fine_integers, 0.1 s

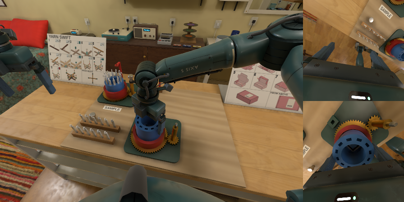R 412 -27 118, 0 -1 -100, -73 -68 1, 104. L 446 324 274, 0 0 -100, 0 -100 0, 110. Base. Head -6 43. Camera 112 -8 510, 73 -7 -68, -10 -100 0
41182,-2741,11771,28718,-12552,52,10366,44633,32376,27369,-31416,-12,-2,11000,0,0,0,-986,7489

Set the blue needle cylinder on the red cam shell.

41205,-2732,10908,28719,-12570,59,9388,44614,32374,27383,-31415,-11,-6,11000,-15,-4,-1,-966,7498
